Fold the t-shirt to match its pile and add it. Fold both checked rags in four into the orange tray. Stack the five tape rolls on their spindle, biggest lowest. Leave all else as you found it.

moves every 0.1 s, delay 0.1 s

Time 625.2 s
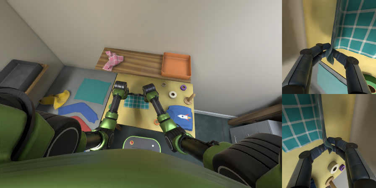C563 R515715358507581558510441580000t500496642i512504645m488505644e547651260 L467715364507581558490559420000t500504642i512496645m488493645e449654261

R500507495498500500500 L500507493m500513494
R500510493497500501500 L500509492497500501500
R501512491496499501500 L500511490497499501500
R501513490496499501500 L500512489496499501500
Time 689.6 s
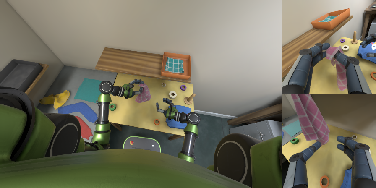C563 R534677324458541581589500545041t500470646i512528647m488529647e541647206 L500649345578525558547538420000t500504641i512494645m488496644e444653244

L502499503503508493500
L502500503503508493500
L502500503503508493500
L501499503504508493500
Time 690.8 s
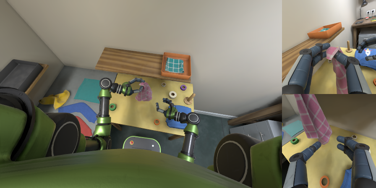C563 R535677323458541581589500545041t500470646i512528647m488529647e541647206 L501649347590507544539537416000t500504641i512494645m488496645e444653252

hold
hold
hold
hold
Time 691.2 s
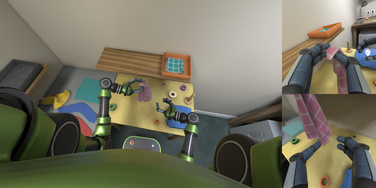C563 R534677324458541581589500545041t500470646i512528647m488529647e541647206 L501649347590507544539537416000t500504641i512494645m488496645e444653252

hold
hold
hold
hold
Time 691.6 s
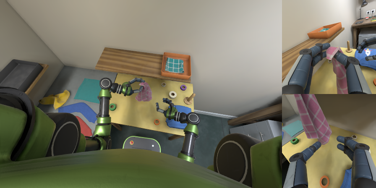C563 R534677323458541581589500545041t500470646i512528647m488529647e541647206 L501649347590507544539537416000t500504641i512494645m488496645e444653252

hold
hold
L500500499501500501500
L500500499503499501500
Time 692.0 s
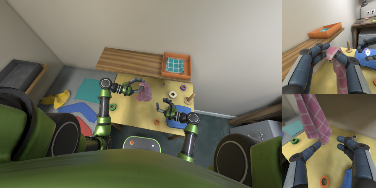C563 R534677323458541581589500545041t500470646i512528647m488529647e541647206 L501649347589507544539537416000t500504641i512494645m488496645e444653252

L499499499506498502500
L499499498508496503500
L499499498510495503500
L499500497512494504500
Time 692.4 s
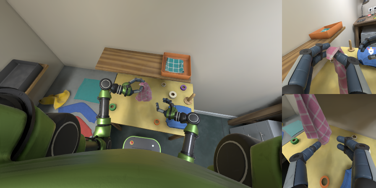C563 R534677323458541581589500546041t500470646i512528647m488529647e541647206 L501649347588506548540544420000t500504641i512495645m488496645e444653250

L499500497513494504500
L499500497514494505500
L499500498514493505500
L499499498514493505500
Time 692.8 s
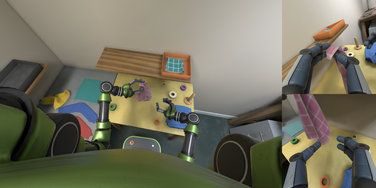C563 R534677324458541581589500546041t500470646i512528647m488529647e541647206 L501649347584502554543558430000t500504641i512495645m488495645e444653244

L498499498513493505500
L498500498513493505500
L499500498513493505500
L499500498514493505500
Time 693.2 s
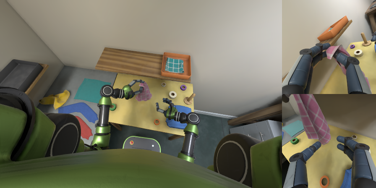C563 R534677324458541581589500546041t500470646i512528647m488529647e541647206 L500649347580498560544569443000t500504641i512495645m488495645e444652238

L499500497514494505500
L499500498514494505500
L499500498514493505500
L499500498514493505500
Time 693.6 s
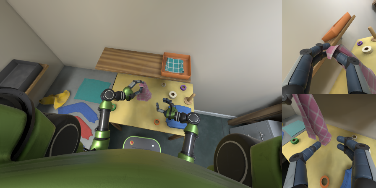C563 R534677324458541581589500546041t500470646i512528647m488529647e541647207 L500649347575492566544581460000t500504641i512495645m488495645e443651233

L498500498514493505500
L498500498514493505500
L499500498513493505500
L499500498513493505500
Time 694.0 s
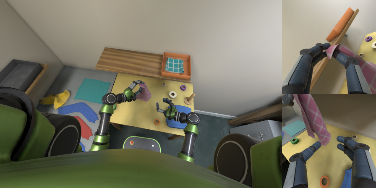C563 R534677324458541581589500546041t500470646i512528647m488529647e541647207 L499649346571486569542587474000t500504641i512495645m488496644e441650227

L499500498512494504500
L499500498511495504500
L499501499509496503500
L499501499506497502500
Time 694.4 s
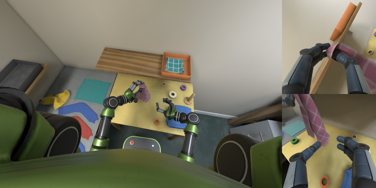C563 R534677324458541581589500546041t500470646i512528647m488529647e541647207 L499649346568481571539591488000t500504641i512495645m488496644e439649224

hold
hold
hold
hold
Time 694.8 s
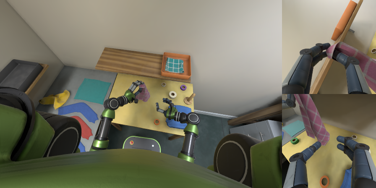C563 R535677324458541581589500545041t500470646i512528647m488529647e541647207 L499649346567479572539592491000t500504641i512495645m488496644e439648223

hold
hold
hold
hold
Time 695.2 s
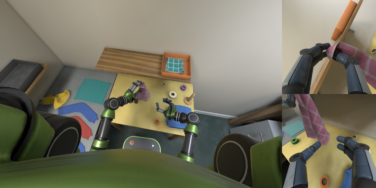C563 R534677324458541581589500545041t500470646i512528647m488529647e541647207 L499649346567479572539592491000t500504641i512495645m488496644e439648223

hold
hold
hold
hold
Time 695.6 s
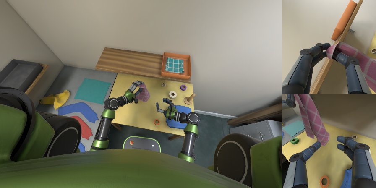C563 R535677324458541581589500545041t500470646i512528647m488529647e541647207 L499649346567479572539592491000t500504641i512495645m488496644e439648223

hold
hold
hold
hold
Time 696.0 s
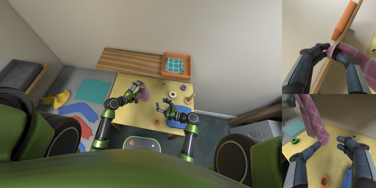C563 R535677324458541581589500545041t500470646i512528647m488529647e541647207 L499649346567479572539592491000t500504641i512495645m488496644e439648223

hold
hold
hold
hold
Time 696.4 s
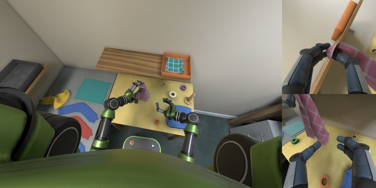C563 R535677324458541581589500545041t500470646i512528647m488529647e541647207 L499649346567479572539592491000t500504641i512495645m488496644e439648223

hold
hold
hold
hold
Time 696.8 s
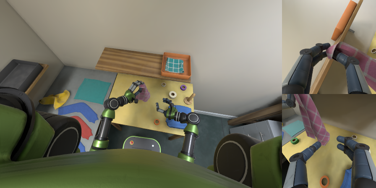C563 R534677324458541581589500545041t500470646i512528647m488529647e541647207 L499649346567479572539592491000t500504641i512495645m488496644e439648223

hold
hold
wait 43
L500499499502500502500
L500499500503499504500
